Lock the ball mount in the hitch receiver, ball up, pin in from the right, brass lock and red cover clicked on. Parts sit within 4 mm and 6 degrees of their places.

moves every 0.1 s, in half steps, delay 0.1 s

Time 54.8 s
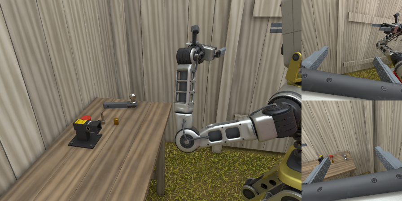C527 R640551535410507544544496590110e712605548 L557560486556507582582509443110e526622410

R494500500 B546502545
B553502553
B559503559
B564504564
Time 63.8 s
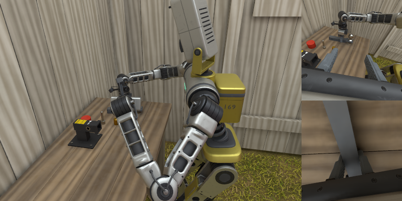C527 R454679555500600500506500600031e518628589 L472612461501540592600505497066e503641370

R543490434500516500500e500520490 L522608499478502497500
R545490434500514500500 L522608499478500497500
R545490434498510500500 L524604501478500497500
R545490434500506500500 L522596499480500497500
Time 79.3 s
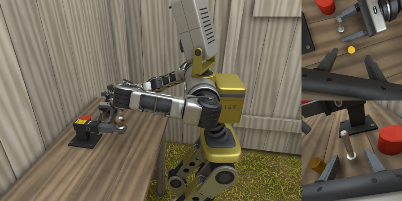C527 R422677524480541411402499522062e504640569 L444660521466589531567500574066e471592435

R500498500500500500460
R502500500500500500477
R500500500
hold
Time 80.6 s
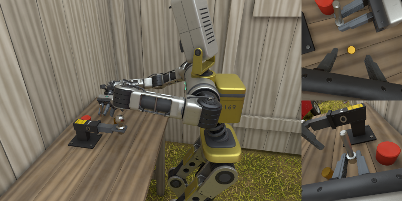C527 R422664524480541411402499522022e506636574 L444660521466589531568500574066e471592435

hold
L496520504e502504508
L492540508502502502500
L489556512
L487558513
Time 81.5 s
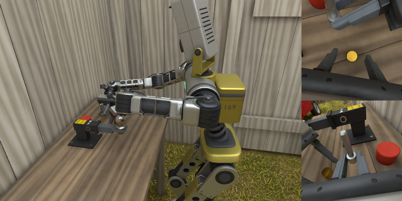C527 R422664524480541411402499522022e505636574 L441675524465588532568500573066e472601440

L498510502
hold
L500500500
L500500500500500500460
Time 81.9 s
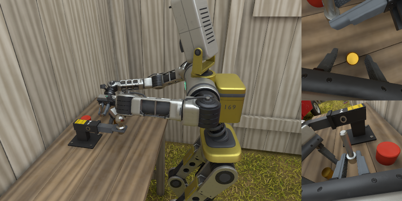C527 R422664524480541411402499522022e505636574 L441677525465588532568500573066e472603441

L500500500500500500460
L500500500500500500460
L500500500500500500473
hold
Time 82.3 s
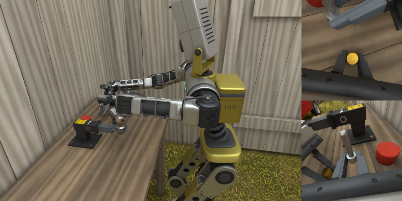C527 R422664524480541411402499522022e505636574 L441677525465588532568500573027e472603441

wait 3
R498498496506500498500 L500474500
R498496490514502497500 L500448496500498498500
R497494484524504495500 L493424478506494492500
R497494480532504494500 L486416455515490487500
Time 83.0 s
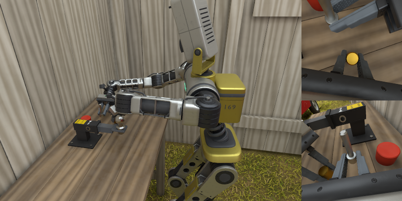C527 R422664523480548414403500523022e505634575 L441670524466588532567499574027e471597437

R497492478534502494500 L479418437521488483500
R497492480534502494500 L477424429523484479500
R499492484536504494500 L475430427525484477500
R501492486536504494500 L476436425525484477500
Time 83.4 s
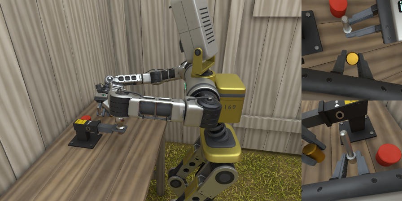C527 R421663519481566428403499525022e502629575 L437655512473587541559482578027e469593421

R503492488536504494500 L476444425525482477500e512498406
R503492488536504494500 L475452427525482475500e516504417
R504492490534504494500 L475460431525484477500
R504490494534504494500 L477472433525484477500
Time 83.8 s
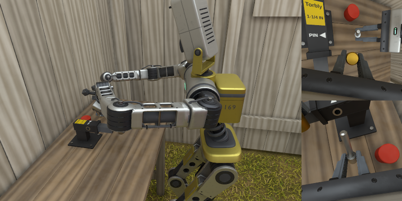C527 R421661516482585450404496527022e497622573 L431642496481582554544457579027e471593401

R506490496536504494500 L481482437525482477500
R506490498536504496500 L481490437525482477500
R506490498536504496500 L481502441525484477500
R504488498536504496500 L481510443525484477500
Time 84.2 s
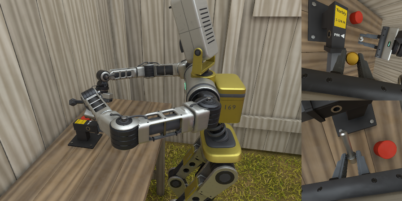C527 R423659515485596474404493529022e491615568 L427638482487573567525437573027e475599386

R502488500536502496500 L482514449525482477500
R502486502536502498500 L482518453525482477500
R500486504536502498500 L482520459525484477500
R500486504536500498500 L482520465525484477500
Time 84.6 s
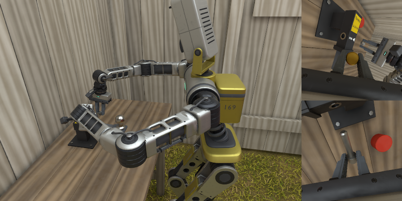C527 R423657515488599505405487528022e484608557 L422641470490560580500420560027e482609377

R500486502538500498500 L479522473525482477500
R498486500536500500500 L479524479525482477500
R496494494536500500500 L479526483525482477500
R497502486532500500500 L476526489525484479500
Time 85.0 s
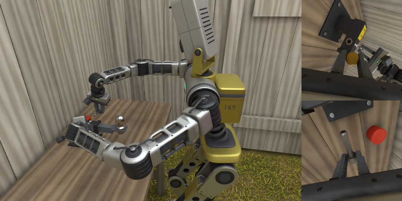C527 R423654516490595529405482525022e481604549 L418646465488547587481413545027e484615376

R495516476520500499500 L476526495525484479500
R493524472 L478528499525482477500
R497520480 L480530505523482477500
L483530513523484479500
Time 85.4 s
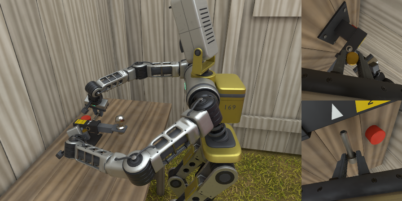C527 R422657511491589544405479522022e479605537 L413652463484532593462411524027e485624378

L493526528515490487500
L502520536506496494500
L503508526
hold
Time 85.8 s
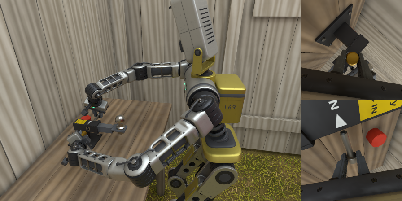C527 R422658510490590543405479522022e479605537 L411657468479524595451414511027e485630382

R500498500
hold
L500500500
R498498496
R496498492502500500500
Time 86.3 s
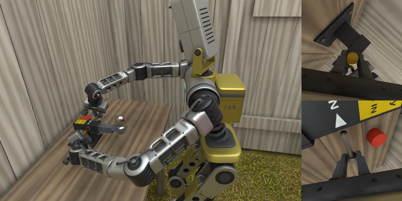C527 R422658510490590543405479522022e479605537 L411658469479524595451414511027e485631383

R497498488
R499500488
R499500488
R499500488
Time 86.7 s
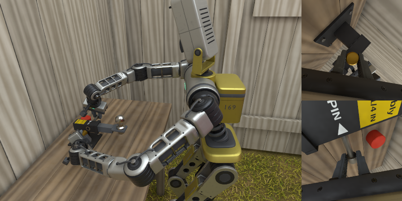C527 R421658508490589544405479522022e479605534 L411658469479524595451414511027e485631383

R499498488
R496498490
R497498488
R499500488
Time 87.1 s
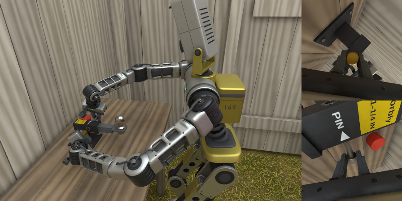C527 R420658506491589544405479522022e479605531 L411658469479524595451414511027e485631383

R499500488
R499500488
R497498488
R496498490
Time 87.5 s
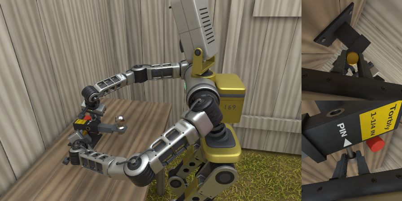C527 R420658503490589544405479522022e479605528 L411658469479524595451414511027e485631383

R498500490
R498500490
hold
hold
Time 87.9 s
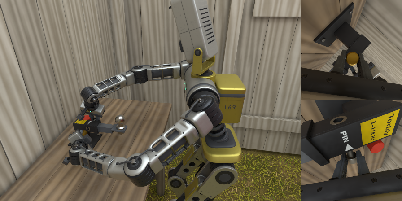C527 R419658501490589544405479521022e479605524 L411658469479524595451414511027e485631383

hold
R500500500500500500514
hold
hold
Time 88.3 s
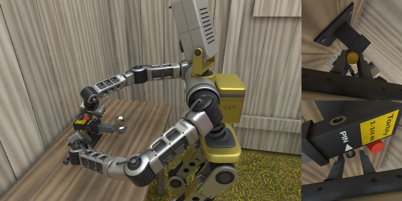C527 R419658501490589544405479521036e479605524 L411658469479524595451414511027e485631383

hold
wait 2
R507500524
R512500549498498502494
R509502555486496505500
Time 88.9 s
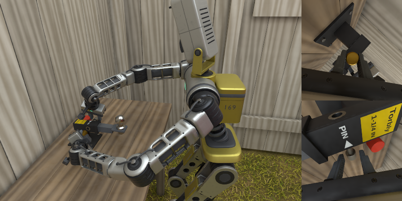C527 R420658504490589544405479521036e479605527 L411658469479524595451414511027e485631383

R508502540474494507484
R505502522468492508500
R502502506463492510490
R500502498463492510500
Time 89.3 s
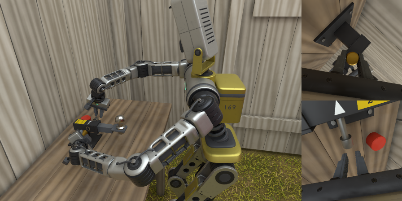C527 R422658511481596521405477521008e482607552 L411658469479524595451414511027e485631383

R498502496464490508492
R498500496464490508500
R500500498463492510500
R500500496463492510500
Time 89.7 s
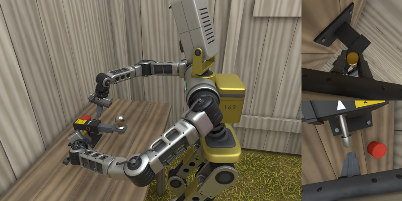C527 R422658511473596493405475521000e488611564 L411658469479524595451414511027e485631383

R500500498468492508500
R500500498474494507500
R500500496482494505500
R497500486490496504500
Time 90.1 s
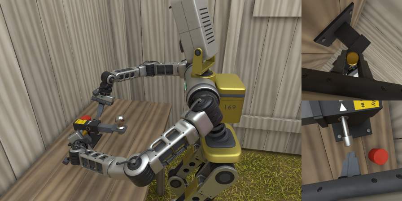C527 R421658510469592475406474521000e493615571 L411658469479524595451414511027e485631383

R495500474
R494500468
R494500468
R493500470
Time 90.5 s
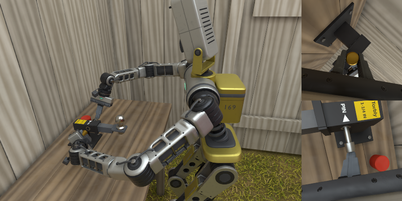C527 R420658505468590472406474521000e492616569 L411658469479524595451414511027e485631383

R493500470
R495500474
R495500480
R497498482
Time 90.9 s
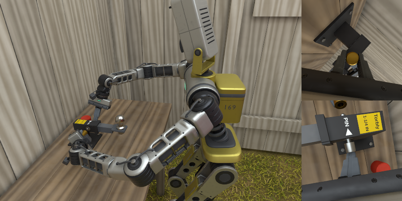C527 R419658499468591472406474521000e489616564 L411658469479524595451414511027e485631383

R497498484
R497500484
R497498478
hold
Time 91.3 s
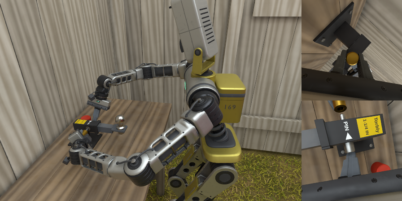C527 R418659498469591473406474522000e488615562 L411658470479524595451414511027e485631383

R499496478
hold
hold
L504500508
L505500520502500502500
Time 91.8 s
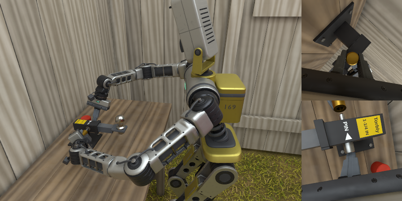C527 R418659498469591474406474522000e487615561 L411658470479524595451414511027e485631383

L505502524
L505500522
L505500516
L505500516
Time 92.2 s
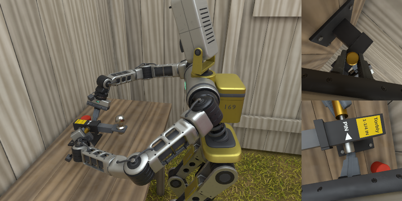C527 R418659498469591474406474522000e487615561 L412658474479523595451413510027e484632385

L505500518
L505500520
L507500526
L509500528
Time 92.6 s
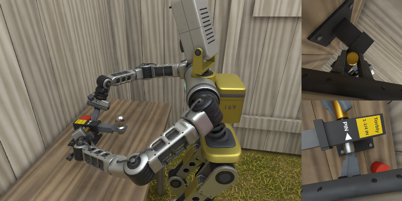C527 R418659498469592475406474522000e487615561 L412658476478523595452413510027e484632385

L509500526
hold
hold
L505500514
L504500506
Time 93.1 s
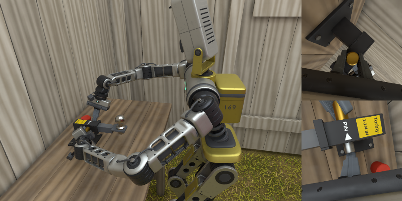C527 R418659498469592475406474522000e487615561 L413658477478524595452413510027e484632385

L502500496
L500500490
L500500490
hold
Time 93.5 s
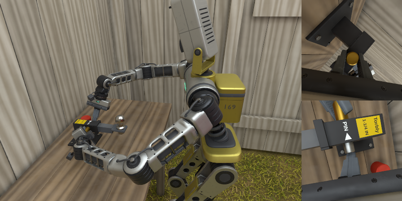C527 R418659498469591474406474522000e487615561 L413658477479523595452413510027e484632385

hold
L500500496
hold
hold
hold
L500500498
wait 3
L500500498500500500528
hold
hold
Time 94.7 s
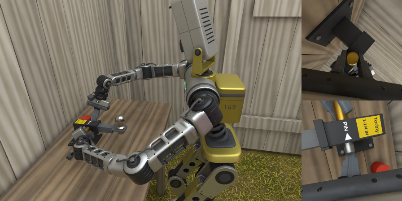C527 R418659498469591475406474522000e487615561 L413658477479523595452413511043e484632386

hold
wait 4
L498502494
hold
hold
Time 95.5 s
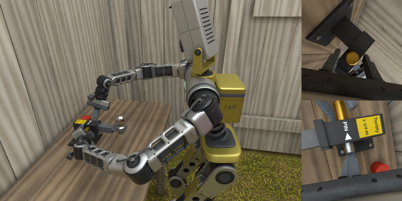C527 R418659498469591474406474522000e487615561 L413658476479523595452413511055e484632386

L500500498
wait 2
R503490488 L503496484
R508480506494498502514 L506488462
R505476530494506502507 L511478440
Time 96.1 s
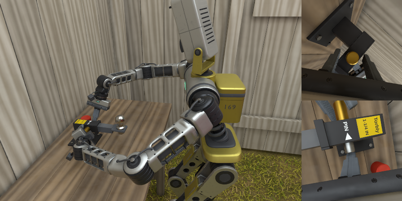C527 R418658498469591474406474522000e488615562 L413658475479523595452413511055e484631385

R497482554492518500520 L517470431
R489490556490526498500 L519468427500502500500
R484500541488530497534 L520470419
R481506529488532499500 L522476415
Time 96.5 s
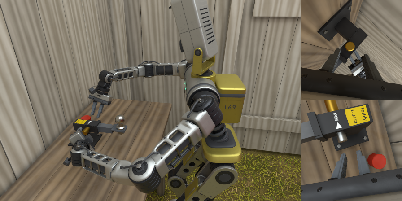C527 R418654507466590473409475533024e491614568 L416652461479523595452413511055e490628374

R479508525488532499519 L524484417
R477508525490532498500 L519490431
R477508525490534498519 L514494449
R479508523488534497500 L507496470
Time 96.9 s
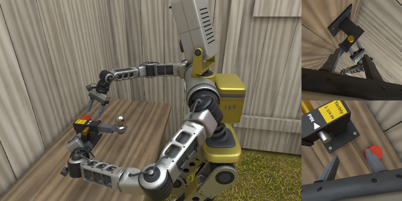C527 R414656513460588474420480556064e493616570 L420648443479523595452413511055e498624364

R479508525488534499511
R479508525490532500500
R479508525490532498500 L500502500
R479506525488532497500
